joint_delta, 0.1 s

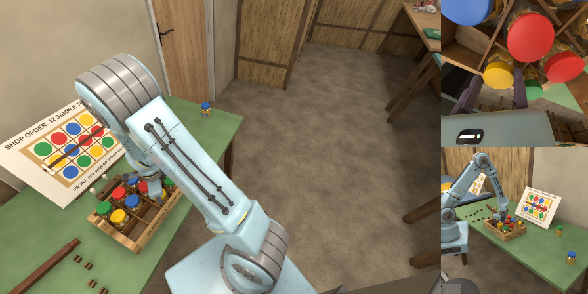R joints -26 38 -12 125 18 22 93, 458 119 90, 1 1 -100, 97 -25 0, 56. Torso joints 527. Base. Camera 5 140 752, 55 -38 -74, -57 -82 0

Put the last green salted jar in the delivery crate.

R498479496496466526518500 T498 B500500500
